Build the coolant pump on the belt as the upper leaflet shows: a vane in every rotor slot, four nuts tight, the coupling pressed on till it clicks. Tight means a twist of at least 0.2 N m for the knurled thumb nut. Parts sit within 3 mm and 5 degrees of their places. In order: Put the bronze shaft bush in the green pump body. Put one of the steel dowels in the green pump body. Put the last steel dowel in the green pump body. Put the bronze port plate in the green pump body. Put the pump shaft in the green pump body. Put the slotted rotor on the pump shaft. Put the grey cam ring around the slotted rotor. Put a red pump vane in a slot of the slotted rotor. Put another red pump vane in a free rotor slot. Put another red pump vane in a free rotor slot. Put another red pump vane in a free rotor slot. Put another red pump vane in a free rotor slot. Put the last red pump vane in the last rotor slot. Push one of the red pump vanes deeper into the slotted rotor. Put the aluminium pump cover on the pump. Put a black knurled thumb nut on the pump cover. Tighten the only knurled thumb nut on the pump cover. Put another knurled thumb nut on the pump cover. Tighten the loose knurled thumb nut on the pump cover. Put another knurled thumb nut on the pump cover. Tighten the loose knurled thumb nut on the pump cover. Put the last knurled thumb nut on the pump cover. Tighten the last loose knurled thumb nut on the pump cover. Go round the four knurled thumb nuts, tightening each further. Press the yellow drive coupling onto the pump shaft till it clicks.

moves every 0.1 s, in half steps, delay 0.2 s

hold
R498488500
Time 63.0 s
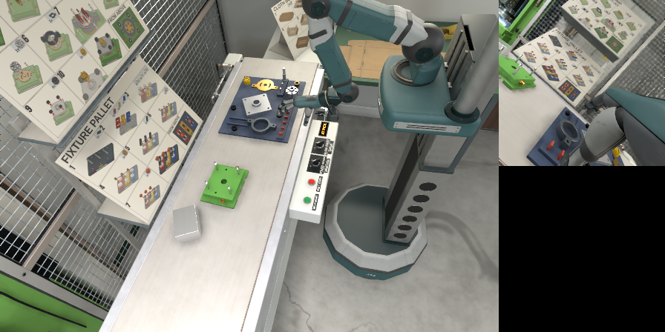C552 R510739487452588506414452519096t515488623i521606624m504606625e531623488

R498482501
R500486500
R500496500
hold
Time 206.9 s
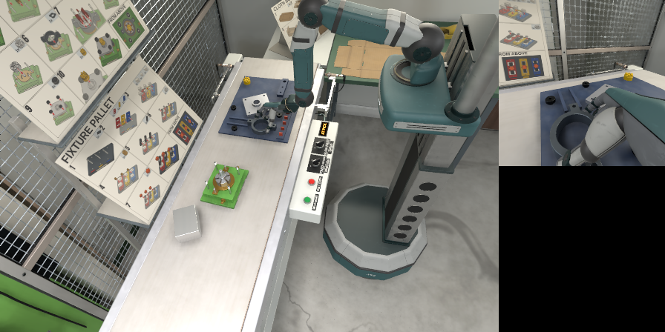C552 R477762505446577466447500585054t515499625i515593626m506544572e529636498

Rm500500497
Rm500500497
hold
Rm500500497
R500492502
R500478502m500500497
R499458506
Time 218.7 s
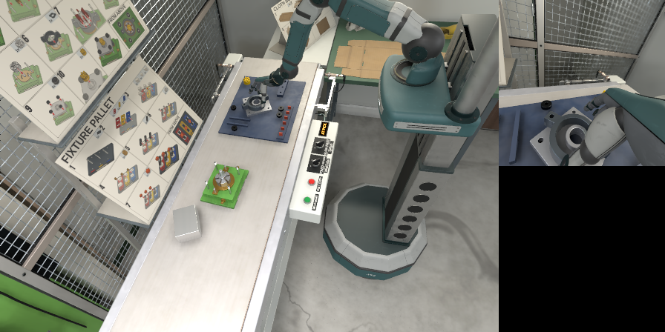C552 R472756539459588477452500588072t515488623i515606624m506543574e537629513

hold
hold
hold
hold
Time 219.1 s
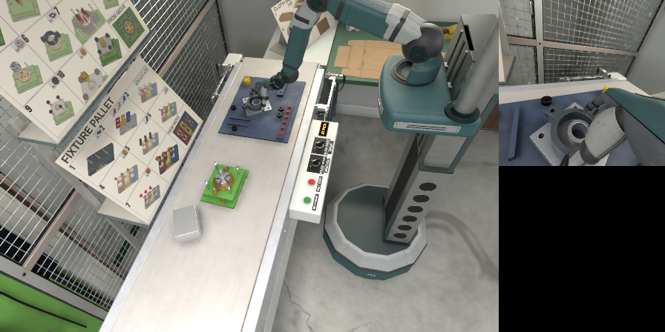C552 R472760539458588477452500588072t515488623i515606624m506543574e536633513

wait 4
Rt500510502i500490502
hold
Rt500508501i500491501
Rt500504500i500495500
Rt500499500i500499500
Rt500516502i500483502m500500499
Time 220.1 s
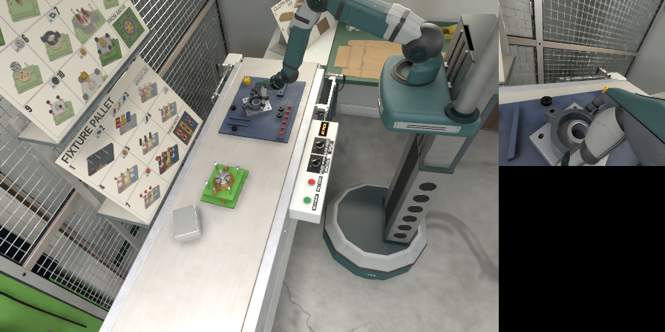C552 R472760539458588477452500588058t515497625i515596625m506543574e536632513

Rt501533500i502467499m500500497
Rt502545496i503456495
Rm500500497
Ri503456494m500500497
Rm500500497
Rm500500497
Rm500500497
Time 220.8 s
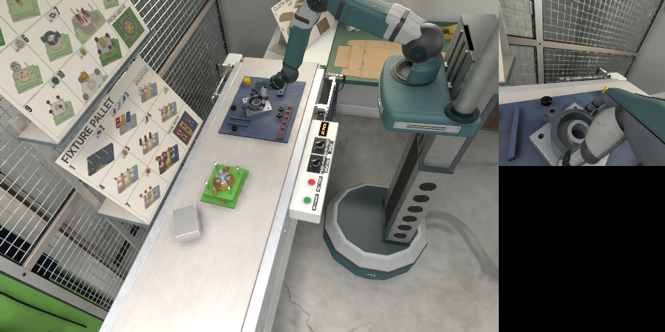C552 R472760539458588477452500588053t515500625i516593626m506543569e536632513

R500500500500498498500
R498498500503494495500t503543495m500500497
R498498500507488489500
R496498499510482484500
R496496499512478482500m500501498
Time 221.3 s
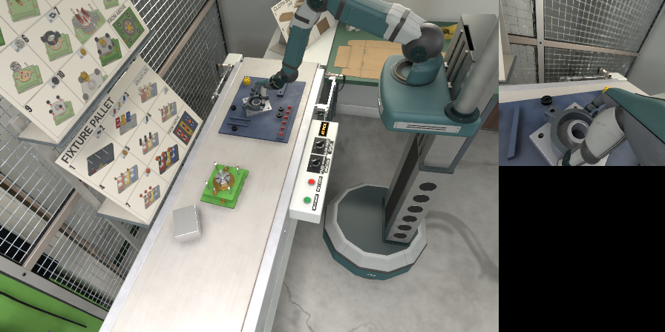C552 R472760539461589477450500587053t515500625i516593626m506544565e537632513

R495496497515474481500
R495496497515472481500
R495496497515472481500
R497496497514474485500
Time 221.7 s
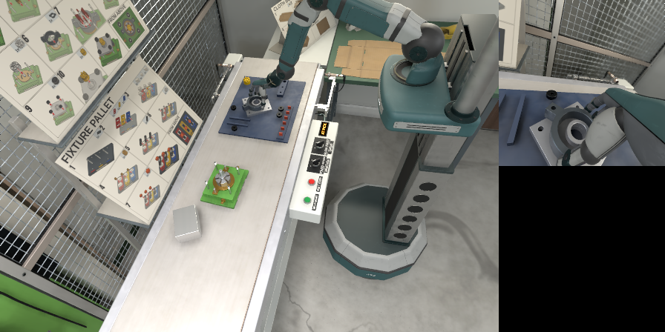C552 R472760539474594480438500579054t516500625i516593626m506544563e537631512

R499496498511478488500
R498496500508486492500
R500498500500500500500
R502498500494512507500
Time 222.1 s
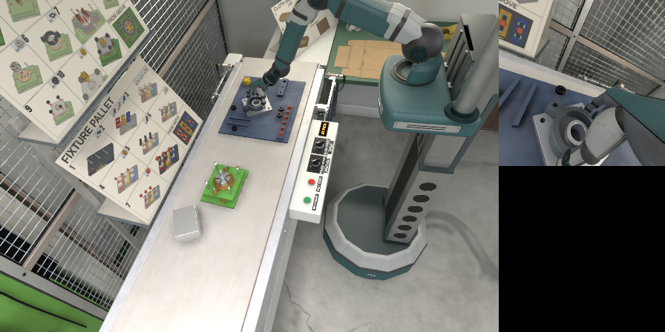C552 R471760539489598487424500565054t516500625i516594626m506545563e537630511

R503498503489520512500
R505498505485526513500
R505498503484528517500
R505498503486526517500
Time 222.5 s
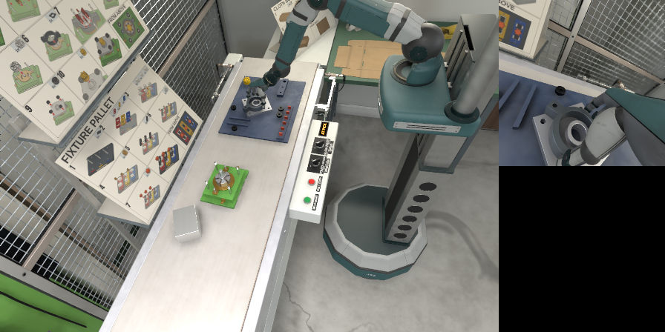C552 R471760539482597483431500572054t516500625i516593626m506545563e537630512

R505498503488520516500
R504498501491514510500
R504498501496508507500
R502498500
